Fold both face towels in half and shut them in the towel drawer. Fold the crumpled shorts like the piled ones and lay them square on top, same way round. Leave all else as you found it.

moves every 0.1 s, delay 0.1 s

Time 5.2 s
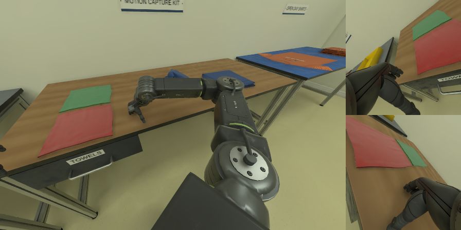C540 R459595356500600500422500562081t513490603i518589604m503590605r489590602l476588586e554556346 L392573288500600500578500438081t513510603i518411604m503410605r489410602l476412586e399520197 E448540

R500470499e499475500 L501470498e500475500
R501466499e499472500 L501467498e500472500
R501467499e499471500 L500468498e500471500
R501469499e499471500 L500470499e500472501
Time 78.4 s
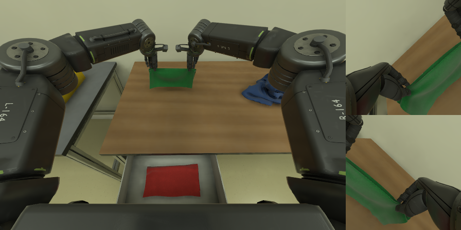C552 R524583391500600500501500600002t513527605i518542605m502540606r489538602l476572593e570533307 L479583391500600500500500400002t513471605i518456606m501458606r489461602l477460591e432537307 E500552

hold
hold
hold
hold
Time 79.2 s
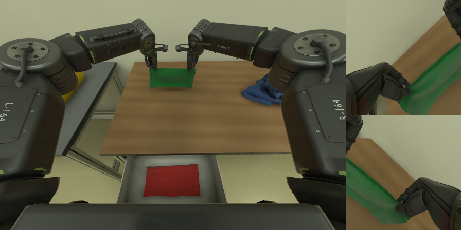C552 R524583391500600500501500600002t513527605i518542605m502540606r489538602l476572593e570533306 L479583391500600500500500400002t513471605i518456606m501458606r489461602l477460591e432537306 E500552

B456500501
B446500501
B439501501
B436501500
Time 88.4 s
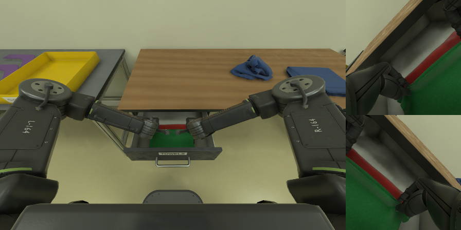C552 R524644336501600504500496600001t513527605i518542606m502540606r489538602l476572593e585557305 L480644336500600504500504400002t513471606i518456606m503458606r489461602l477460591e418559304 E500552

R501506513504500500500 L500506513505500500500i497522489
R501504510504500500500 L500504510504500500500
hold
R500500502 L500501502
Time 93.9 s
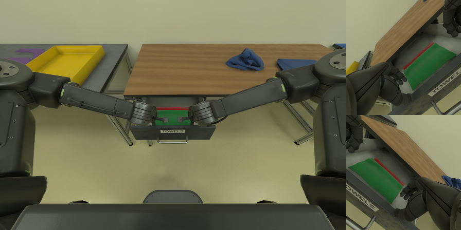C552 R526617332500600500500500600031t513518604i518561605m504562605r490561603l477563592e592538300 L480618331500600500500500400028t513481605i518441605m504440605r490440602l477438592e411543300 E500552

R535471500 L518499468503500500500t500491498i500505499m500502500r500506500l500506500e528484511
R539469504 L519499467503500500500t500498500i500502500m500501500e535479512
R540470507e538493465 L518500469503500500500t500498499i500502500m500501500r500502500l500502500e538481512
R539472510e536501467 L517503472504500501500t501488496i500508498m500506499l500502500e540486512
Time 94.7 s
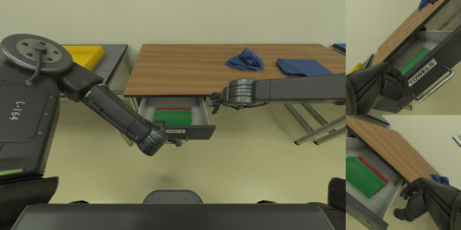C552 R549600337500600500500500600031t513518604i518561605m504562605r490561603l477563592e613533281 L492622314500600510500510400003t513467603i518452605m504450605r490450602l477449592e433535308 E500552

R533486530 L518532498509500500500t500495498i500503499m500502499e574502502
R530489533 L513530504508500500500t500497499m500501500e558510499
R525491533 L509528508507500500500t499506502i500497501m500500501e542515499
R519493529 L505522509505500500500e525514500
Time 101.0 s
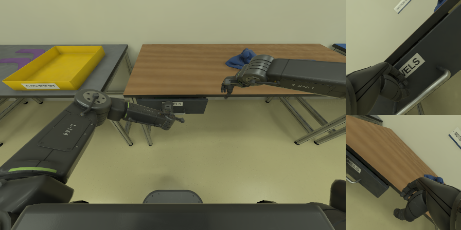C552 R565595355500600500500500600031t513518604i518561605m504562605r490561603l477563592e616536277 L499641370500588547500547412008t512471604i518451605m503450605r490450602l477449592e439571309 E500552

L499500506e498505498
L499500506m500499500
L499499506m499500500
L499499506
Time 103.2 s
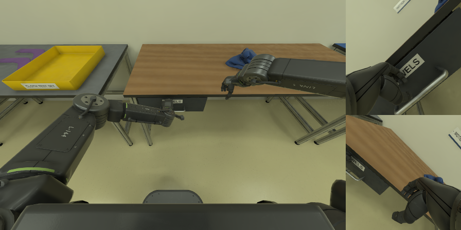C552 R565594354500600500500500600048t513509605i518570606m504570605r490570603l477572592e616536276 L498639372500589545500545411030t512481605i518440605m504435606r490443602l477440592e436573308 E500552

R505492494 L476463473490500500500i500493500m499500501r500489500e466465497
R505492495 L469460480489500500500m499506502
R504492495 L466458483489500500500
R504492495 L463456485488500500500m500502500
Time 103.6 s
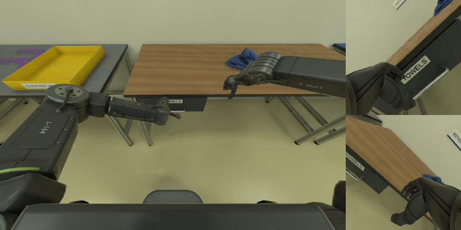C552 R567592353500600500500500600053t513507604i518572605m504572605r490573603l477574592e618535274 L492628363500593536500536407053t512493605i518428605m504426605r490429602l477425592e425563307 E500552

R505492495 L462456484488500500500e459462481
R505492495 L461457485489500500500e460463478
R505492494 L460459484489500500500
R505493494 L459461485490500500500
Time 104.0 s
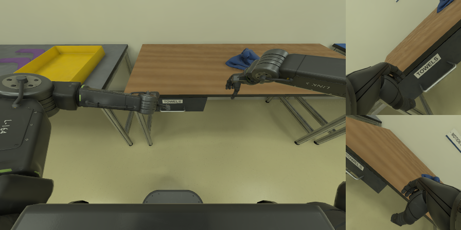C552 R569590352500600500500500600053t513507604i518572605m504572605r490573603l477574592e619536272 L480615358500597524500524403053t512493604i518428605m504428605r490427602l477426592e412551302 E500552

R505492495 L458463485491500500500
R505492495 L457465486493500500500
R505492495 L455467487493500501500
R505493494 L453468489494500501500e469485464
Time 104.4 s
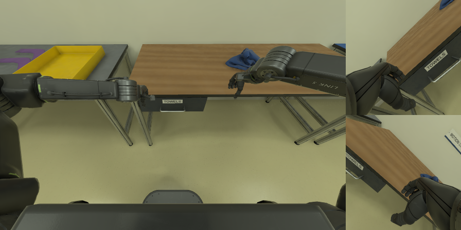C552 R571587350500600500500500600053t513507604i518572605m504572605r490573603l477574592e621536270 L466603353501599515500515401053t512493604i518428605m504428605r490427602l477426592e399543292 E500552

R506493495 L452469490494500500500
R506492495 L451470491494500500500
R506492495 L450471492494500500500
R505492495 L451473493494500500500
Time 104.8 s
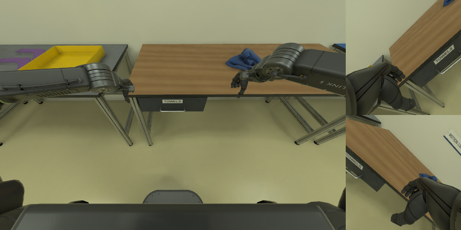C552 R573585349500600500500500600053t513507604i518572605m504572605r490573603l477574592e622536267 L451592350500600508500508400053t512493604i518428605m504428605r490427602l477426592e389539280 E500552

R505493495 L453476495494500500500
R504494496 L460481496
R503495496 L467485497496500501500
L478490497
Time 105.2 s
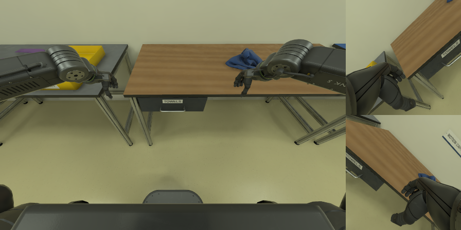C551 R575583348500600500500500600053t513507604i518572605m504572605r490573603l477574592e623536266 L436584348501600502500502400053t512493604i518428605m504428605r490427602l477426592e382540269 E500552

R501498498 L488494498
hold
L499499499500500500500
hold
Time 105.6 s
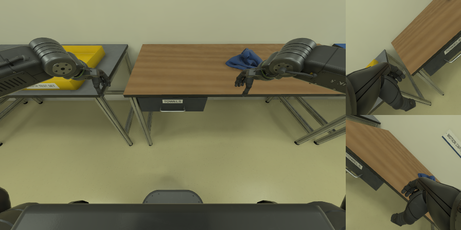C551 R575582347500600500500500600053t513507604i518572605m504572605r490573603l477574592e624536265 L430582348500600500499500400053t512493604i518428605m504428605r490427602l477426592e381540266 E500552

hold
R500499499
hold
R501499499
L501500499
R501499499
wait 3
B501497500
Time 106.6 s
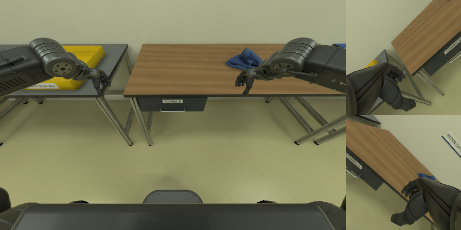C551 R575582347500600500500500600053t513507604i518572605m504572605r490573603l477574592e624536265 L430582348500600500499500400053t512493604i518428605m504428605r490427602l477426592e381540266 E500552

B503492500
L501499499 B505487500
B506482500
B508477500
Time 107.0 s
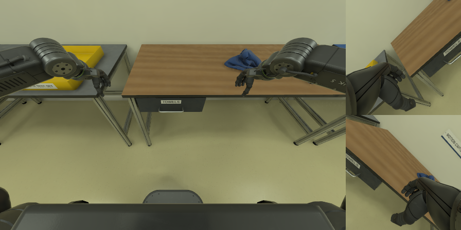C551 R575582347500600500500500600053t513507604i518572605m504572605r490573603l477574592e623536265 L430582348500600500499500400053t512493604i518428605m504428605r490427602l477426592e380540266 E500552

B510472500
B512467500
B514462500
B516458500
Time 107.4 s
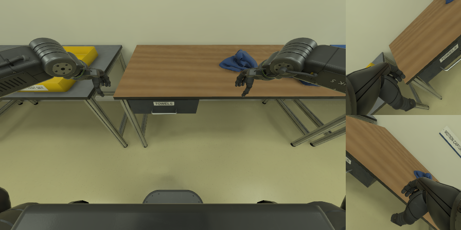C551 R575582347500600500500500600053t513507604i518572605m504572605r490573603l477574592e622536264 L430582348500600500499500400053t512493604i518428605m504428605r490427602l477426592e379540266 E500552

B517454500
B518449500
B519446499
B521443499
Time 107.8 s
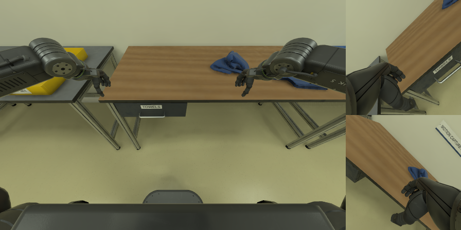C551 R575582347500600500500500600053t513507604i518572605m504572605r490573603l477574592e621536264 L430582348500600500499500400053t512493604i518428605m504428605r490427602l477426592e378540265 E500552

B522439500
B523436500
B524434500
B525432500
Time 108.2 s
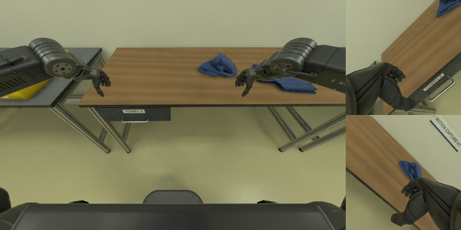C551 R575582347500600500500500600053t513507604i518572605m504572605r490573603l477574592e620536264 L430582348500600500499500400053t512493604i518428605m504428605r490427602l477426592e377540265 E500552

B525430500
B525429499
B526428499
B526428500
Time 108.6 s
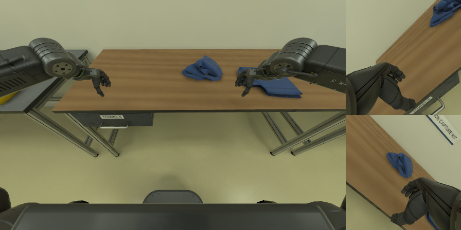C551 R575582347500600500500500600053t513507604i518572605m504572605r490573603l477574592e620536263 L430582348500600500499500400053t512493604i518428605m504428605r490427602l477426592e377540265 E500552

B526427500
B526427500
B527428500
B526429500
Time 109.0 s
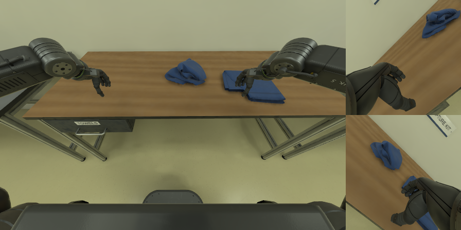C551 R575582347500600500500500600053t513507604i518572605m504572605r490573603l477574592e620536263 L430582348500600500499500400053t512493604i518428605m504428605r490427602l477426592e377540265 E500552

B525430499
B525432499
B524434500
B523436500
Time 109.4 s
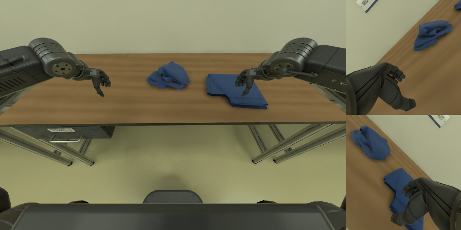C551 R575582347500600500500500600053t513507604i518572605m504572605r490573603l477574592e620536264 L430582347500600500499500400053t512493604i518428605m504428605r490427602l477426592e377540265 E500552

B522439500
B521443500
B519446500
B518449500
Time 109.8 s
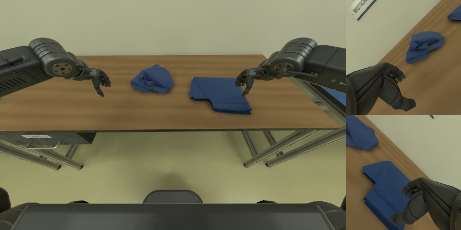C552 R575582347500600500500500600053t513507604i518572605m504572605r490573603l477574592e620536264 L430582347500600500499500400053t512493604i518428605m504428605r490427602l477426592e377540265 E500552

B517453500
B516457499
B514462499
B512467500
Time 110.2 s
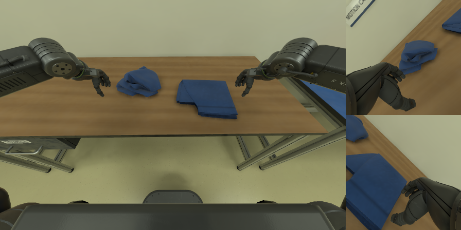C552 R575582347500600500500500600053t513507604i518572605m504572605r490573603l477574592e621536264 L430582347500600500499500400053t512493604i518428605m504428605r490427602l477426592e378540265 E500552

B510471500
B509476500
B507481500
B505487500
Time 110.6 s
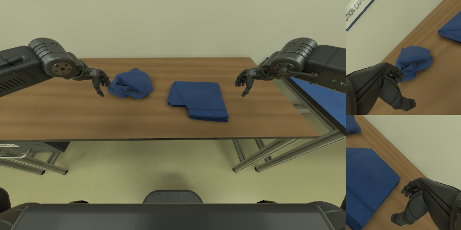C551 R575582347500600500500500600053t513507604i518572605m504572605r490573603l477574592e622536264 L430582347500600500499500400053t512493604i518428605m504428605r490427602l477426592e379540266 E500552

B503492500
hold
hold
hold
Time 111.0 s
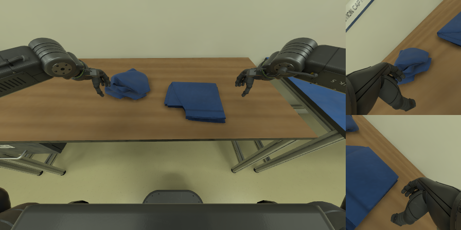C552 R575582347500600500500500600053t513507604i518572605m504572605r490573603l477574592e623536265 L430582347500600500499500400053t512493604i518428605m504428605r490427602l477426592e380540266 E500552

hold
hold
hold
B500503500
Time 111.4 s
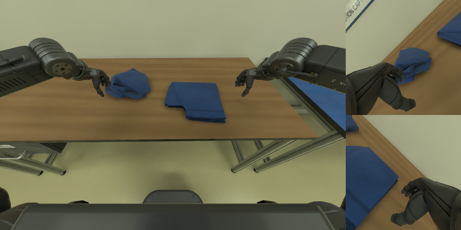C552 R575582347500600500500500600053t513507604i518572605m504572605r490573603l477574592e624536265 L430582347500600500499500400053t512493604i518428605m504428605r490427602l477426592e381540266 E500552

B501510500
B503521500
B505532501
B506542501
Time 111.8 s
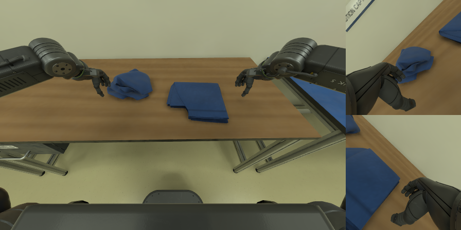C551 R575582347499600500500500600053t513507604i518572605m504572605r490573603l477574592e624536265 L430582348499600500499500400053t512493604i518428605m504428605r490427602l477426592e381540266 E500552

B507550501
B508558501
B508563501
B509567501
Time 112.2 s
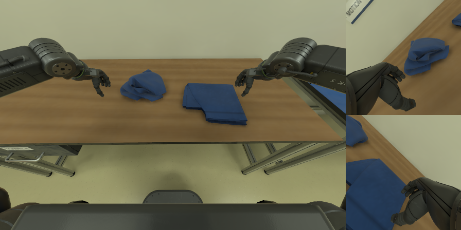C551 R575582347500600500500500600053t513507604i518572605m504572605r490573603l477574592e626536264 L430582348500600500499500400053t512493604i518428605m504428605r490427602l477426592e383540266 E500552

B509569501
B510570502
B509568502
B509565501
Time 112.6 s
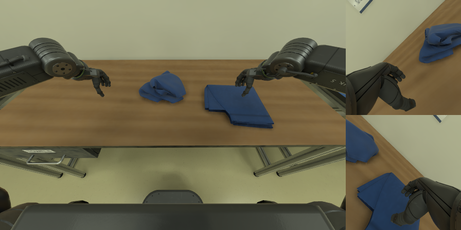C551 R575582347500600500500500600053t513507604i518572605m504572605r490573603l477574592e627536264 L430582348500600500499500400053t512493604i518428605m504428605r490427602l477426592e384540266 E500552

B508560501
B507553501
B506545501
B505536501
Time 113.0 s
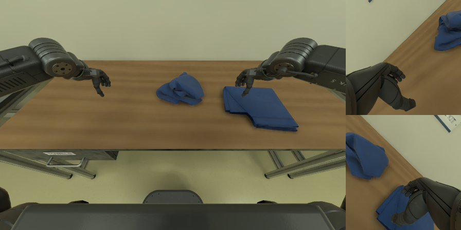C552 R576582347500600500500500600053t513507604i518572605m504572605r490573603l477574592e627536264 L430582347500600500499500400053t512493604i518428605m504428605r490427602l477426592e384540266 E500552

B504526500
B502515500
hold
hold
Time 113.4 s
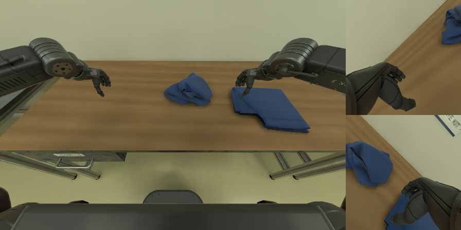C552 R576582347500600500500500600053t513507604i518572605m504572605r490573603l477574592e625536264 L431582347500600500499500400053t512493604i518428605m504428605r490427602l477426592e382540266 E500552

hold
hold
hold
hold
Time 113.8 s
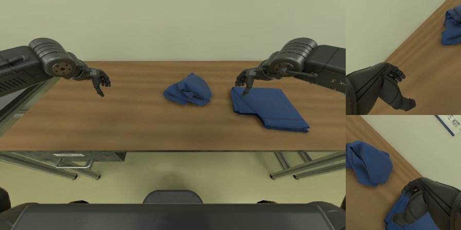C551 R575582347500600500500500600053t513507604i518572605m504572605r490573603l477574592e623536265 L430582347500600500499500400053t512493604i518428605m504428605r490427602l477426592e380540266 E500552

hold
hold
R495500509500499500500t500501500r500498500l500498500 L510500498500502500500t500499500r500502500l500502500
R488500519500498500500t500507500i500497500m500498500 L521502496500505500500t501493500i500503500m500502500
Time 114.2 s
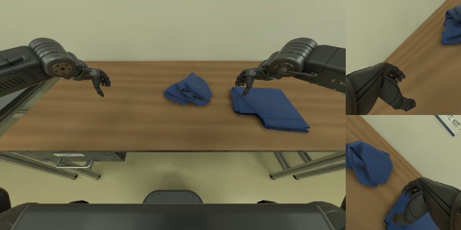C551 R575582347500600500500500600053t513507604i518572605m504572605r490573603l477574592e624536265 L430582347500600500499500400053t512493604i518428605m504428605r490427602l477426592e381540266 E500552

R480502533500496500500t500502500i500498500l500500499 L536504495500508500500t500498500i500502500l500501500
R475505541500495500500t500505500i500497500l500500499 L546505494500511500500t500494500i500503500l500501500
R472508544501494500500t500498500i500499500 L553505493500512500500t500502500i500501500m500501500
R471511544501494500500 L556505492500513500500e518490527
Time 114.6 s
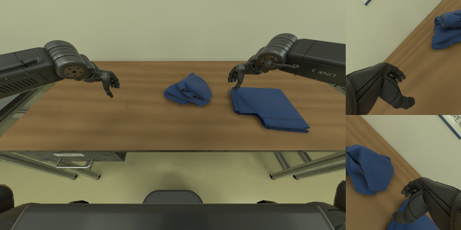C552 R569583358500600499496501600046t513511605i518569605m504570605r490571603l477572591e618534273 L442583346500600500490500400046t513489605i518430605m504429605r490429602l477428592e383539270 E500552

R471515541501494500500 L556505491500513499500e521490528
R472519538501494500500i500501500 L555505491500513499500e523490528
R474525533501494500500 L552505492500512499500
R476529528501495500500 L548505493501511499500
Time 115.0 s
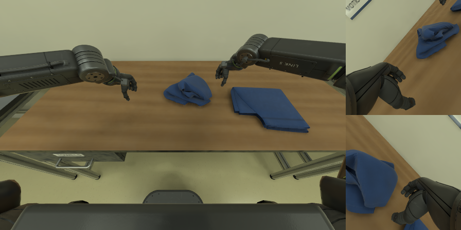C552 R560588372500600499488501599048t513509605i518570605m504570605r490571603l477572591e608533287 L460585344500600500476499403048t513491605i518431605m504430605r490429602l477429592e389536279 E500552

R481528521501496500500 L540504494501509500500
R486524514501497500500 L530503495500507500500
R492515507 L518501496
Re494502505 L509500497500502499500
